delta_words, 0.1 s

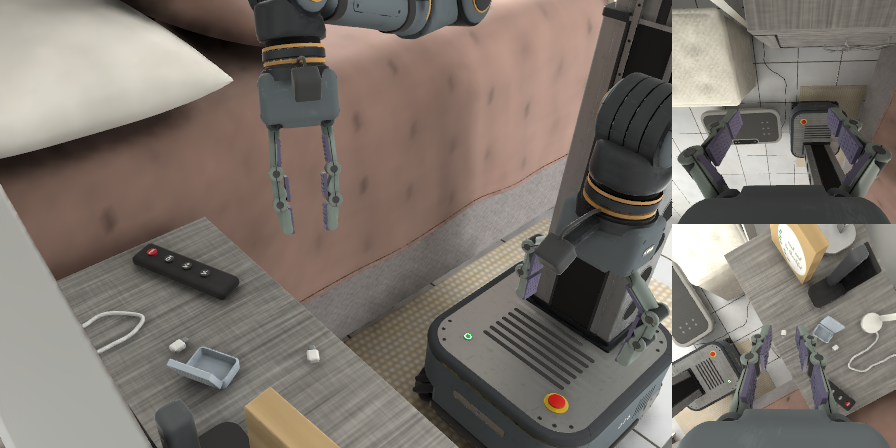R -31 393 533, 8 88 -46, -99 0 -16, 32. L 240 476 450, -7 100 -5, -63 0 77, 106. Camera 1301, 0 61 79, 100 1 0

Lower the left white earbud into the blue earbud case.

R down 29 L down 29
